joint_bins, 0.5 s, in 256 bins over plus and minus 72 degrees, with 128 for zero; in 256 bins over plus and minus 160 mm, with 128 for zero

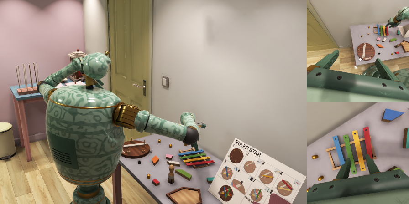R joints 61 56 -65 90 84 -96 -76, 531 -409 109, 21 -20 -96, -68 -73 0, 44. L joints 79 66 -35 134 127 -102 -130, 403 207 435, 48 -46 -75, -73 -68 -6, 110. Torso joints 348. Base. Camera -950 -943 970, 82 46 -34, 50 -87 2

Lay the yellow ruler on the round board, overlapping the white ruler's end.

126 127 128 125 125 132 124 102 128 128 128 128 128 128 128 255 128 128 128 128
